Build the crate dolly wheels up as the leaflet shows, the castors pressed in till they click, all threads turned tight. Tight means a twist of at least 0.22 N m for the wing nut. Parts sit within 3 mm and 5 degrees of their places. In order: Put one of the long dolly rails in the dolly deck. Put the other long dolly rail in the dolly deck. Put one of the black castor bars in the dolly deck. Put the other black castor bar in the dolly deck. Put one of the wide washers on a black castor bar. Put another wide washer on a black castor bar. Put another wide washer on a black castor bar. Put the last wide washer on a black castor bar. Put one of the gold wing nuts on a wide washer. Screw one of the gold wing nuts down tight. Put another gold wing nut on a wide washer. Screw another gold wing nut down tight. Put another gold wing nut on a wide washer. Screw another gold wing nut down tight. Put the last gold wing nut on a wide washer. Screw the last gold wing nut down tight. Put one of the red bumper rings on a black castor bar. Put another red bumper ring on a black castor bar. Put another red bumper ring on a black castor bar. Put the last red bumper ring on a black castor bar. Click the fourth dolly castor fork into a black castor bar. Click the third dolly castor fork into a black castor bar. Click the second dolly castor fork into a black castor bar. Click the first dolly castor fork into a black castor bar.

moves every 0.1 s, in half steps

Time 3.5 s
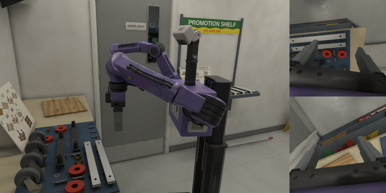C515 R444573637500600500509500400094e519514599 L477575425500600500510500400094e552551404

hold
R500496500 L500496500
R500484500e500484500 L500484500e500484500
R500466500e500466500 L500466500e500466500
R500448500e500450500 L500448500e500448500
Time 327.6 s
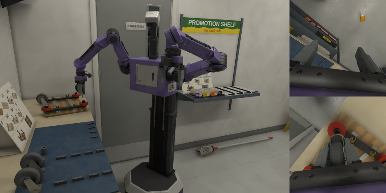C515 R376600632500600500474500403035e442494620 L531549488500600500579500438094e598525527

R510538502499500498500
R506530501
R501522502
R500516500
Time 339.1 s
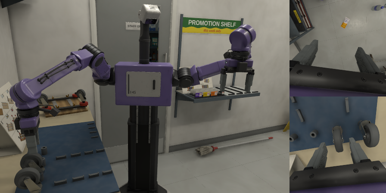C515 R398598418500600500537500407056e438517487 L595549457500600500600500499094e624525529

R500512500
R500528500
R498552501
R500568503
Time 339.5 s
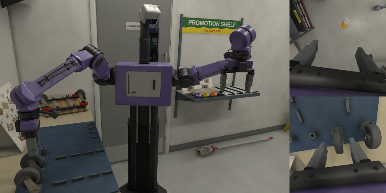C515 R398601418500600500537500407056e438519486 L595549457500600500600500499094e624525529

R501578502
R500576500500498500500
R500570500
R500558500
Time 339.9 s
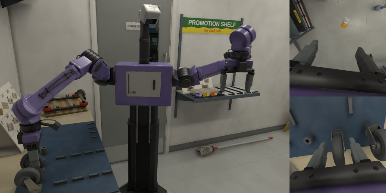C515 R398613418500600500537500407056e437524484 L595549457500600500600500499094e624525529

R500544500
R500532500e505520493
hold
hold
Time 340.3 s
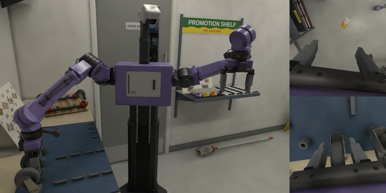C515 R398620418500600500537500407056e437528482 L595549457500600500600500499094e624525529

R500502500
R500502500500500500460
R500500500500500500460
R500500500500500500464
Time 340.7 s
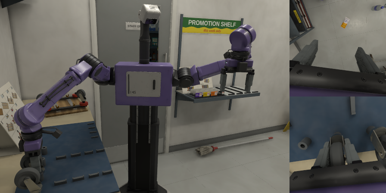C515 R398620418500600500538500407035e438528482 L595549457500600500600500499094e624525529

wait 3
R500484500
R501466502
R500438503
R498416507
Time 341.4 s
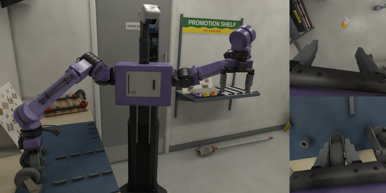C515 R398617418500600500537500407035e438525483 L595549457500600500600500499094e624525529

R489404519
R478402533
R462412559500502500500
R447424581e504432540
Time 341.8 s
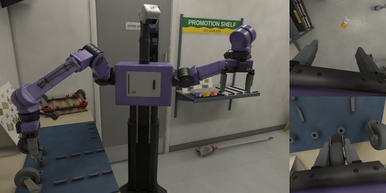C515 R396603421500600500538500407035e439516488 L595549457500600500600500499094e624525529

R432442604
R423456621502502499500
R416472632503504500500
R413482637
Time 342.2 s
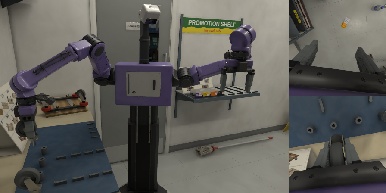C515 R384593439500600500536500407035e438505495 L595549457500600500600500499094e624525529

R411492638501504502500e475460539
R411496638e469466535
R413500637500504500500e464472532
R416502632
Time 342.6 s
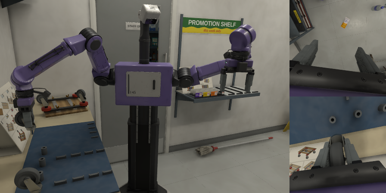C515 R370593461500600500535500406035e433499501 L595549457500600500600500499094e624525529

R425504617
R437504600
R452506577
R466506553
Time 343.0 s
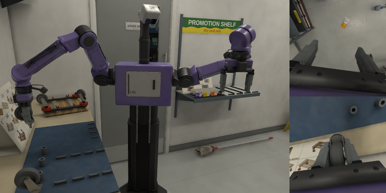C515 R359593478501600499534499406035e426496506 L595549457500600500600500499094e624525529

R481506531
R491502515
hold
hold
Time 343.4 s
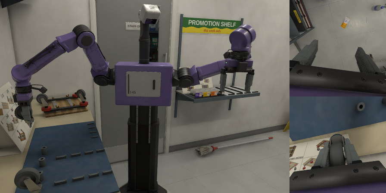C515 R357594482500600500534500406035e424496506 L595549457500600500600500499094e624525529

hold
B499500499
B493500490
B482500474
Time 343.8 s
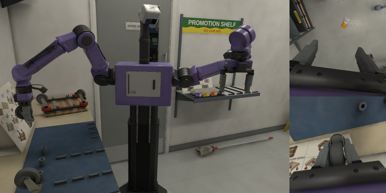C515 R356594485500600501532500405035e424496508 L594549457500600501600500498094e624525530

R499496506500502500500 L498498504 B469501454
R497496513 B459502438
R494496515 L493492511 B453503431
B453503432
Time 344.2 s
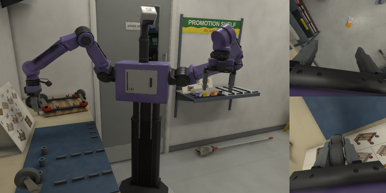C515 R345594528501600500515500401035e417496535 L574548461500600500598500481094e618525526

B457503438
B466502451
L507506492 B478501469
R502498490 B490501486
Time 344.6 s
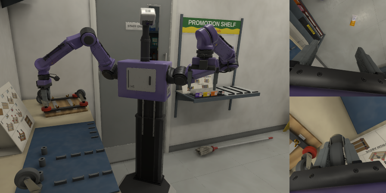C515 R342594559500600500503500400035e414496562 L562548465500600500595500469094e612525524

L502504493 B487501486
B474501472
B458502454
R504494520 B449503443
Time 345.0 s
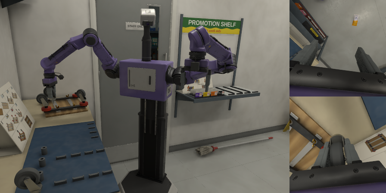C515 R343595584500600501493501400035e415496578 L553550468500600501592500460094e609525525

L502488524 B446504442
R503496510 B452503449
B464502463
L502512480 B481501482
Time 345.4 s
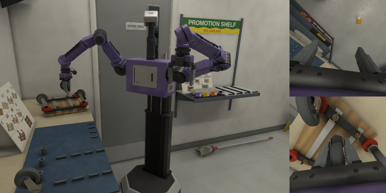C515 R351594627500600499479499402035e420496610 L542548483500600500585500448094e604525528

R499500483
R497500487 L500506490
hold
hold
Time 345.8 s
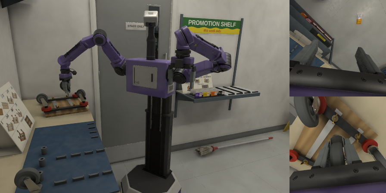C515 R351594624500600501480501402035e421496611 L542549481500600501585500448094e605525529

hold
hold
hold
hold
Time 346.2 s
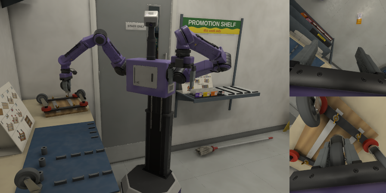C515 R351594625500600500480500402035e421496611 L542549482500600500585500448094e605525529

hold
hold
hold
hold
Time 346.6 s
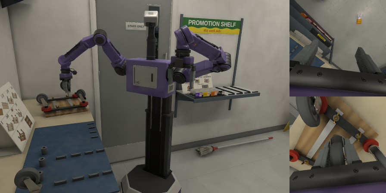C515 R351594625500600500480500402035e421496611 L542549482500600500585500448094e604525528

hold
R499486508
R496474521
R490464552
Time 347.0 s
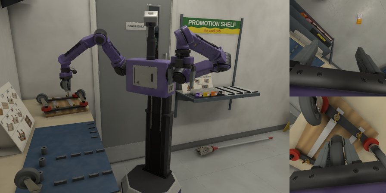C515 R350592627500600500480500402035e421495612 L542549482500600500585500448094e604525528

R486464581
R481472616500502500500
R477478640
R473488658500504500500
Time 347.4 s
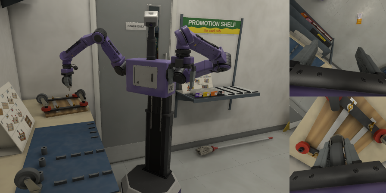C515 R348588641500600500479500402035e418493620 L542549482500600500585500448094e604525528

R472492666e449510577
R472498669501504502500
R472502666
R473510661503504500500
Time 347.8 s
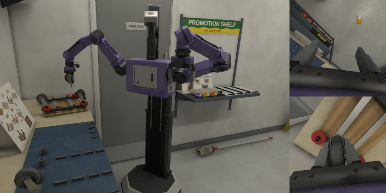C515 R342588670500600499477499403035e410495633 L542549482500600500585500448094e604525528

R475518651
R479528627
R484536598501502502500
R491540559
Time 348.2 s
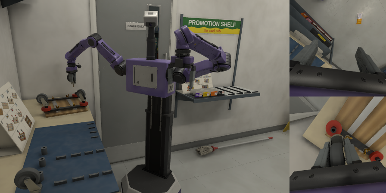C515 R339592690501600500476500403035e402501646 L542549482500600500585500448094e604525528

R495538529
R498526510
hold
R500504500
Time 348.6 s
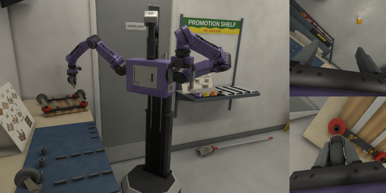C515 R339597693500600500475500403035e400504649 L542549482500600500585500448094e604525528

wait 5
R502496499
hold
hold
hold
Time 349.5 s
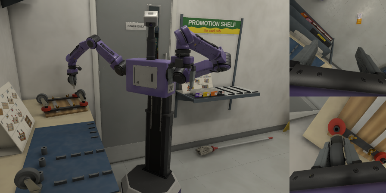C515 R339597692500600500475500403035e400504649 L542549482500600500585500448094e604525528

R510510497
R517522496
R520538496
R517544496
